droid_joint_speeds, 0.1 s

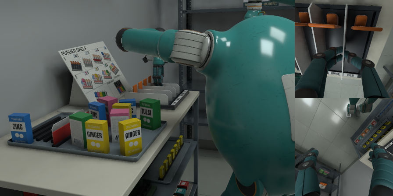R joints 114 83 -53 131 125 -103 -9, 311 -206 247, 0 -1 -100, 0 100 -1, 126, tips 0 -75 146, 12 74 147, -12 74 147. L joints 103 47 -75 78 -86 93 13, 557 140 63, -7 6 -100, 77 -64 -9, 0, tips 0 6 145, 12 -7 146, -12 -7 146. Torso joints 438. Base. Camera -805 693 400, 91 -32 -27, -35 -94 -4

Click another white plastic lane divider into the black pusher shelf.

[0.00, 0.00, 0.00, -0.01, -0.01, 0.00, -0.01, 0.00, 0.000, 0.000, 0.000, 0.000, 0.000, 0.000, 0.000, 0.000, 0.000, 0.00, -0.01, 0.00, -0.02, 0.00, 0.00, -0.01, 1.00, 0.000, 0.080, 0.040, 0.000, -0.071, 0.030, 0.000, -0.071, 0.030, 0.000, 0.000, 0.000, 0.00]
